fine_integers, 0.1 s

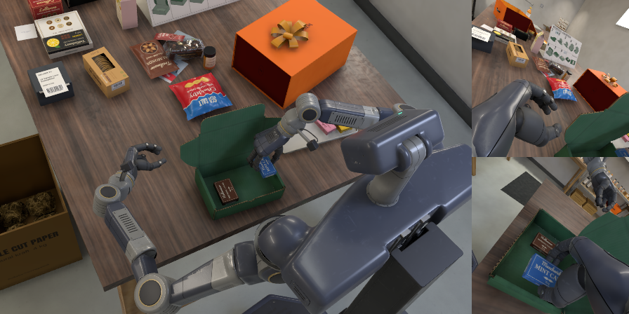R 424 -75 110, -1 -2 -100, 24 97 -2, 39, tips 15 21 124, 24 75 125, 7 75 125, -10 43 56, -22 42 51. L 585 205 176, -13 -92 -38, -99 14 0, 23, tips 15 -28 124, 23 -66 126, 6 -66 125, -10 -40 66, -22 -39 60. Base. Camera -194 672 1496, 41 -41 -82, -60 -80 10
42384,-7499,11046,-3840,-31132,260,3931,1490,2066,12418,2396,7476,12519,669,7517,12481,-984,4314,5571,-2163,4160,5084,58460,20535,17594,13585,-15723,9179,2290,1534,-2785,12430,2340,-6557,12569,633,-6592,12523,-984,-4031,6586,-2155,-3880,5957,0,0,0

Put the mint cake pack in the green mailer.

42906,-4333,11086,-3817,-31169,214,2487,1742,4539,11725,2253,6078,12234,611,6199,12087,-996,4370,5541,-2122,4160,5080,58430,20597,17591,13582,-15723,9183,2325,1547,-2762,12434,2345,-6573,12573,631,-6617,12554,-989,-4042,6546,-2133,-3879,5963,11,14,0
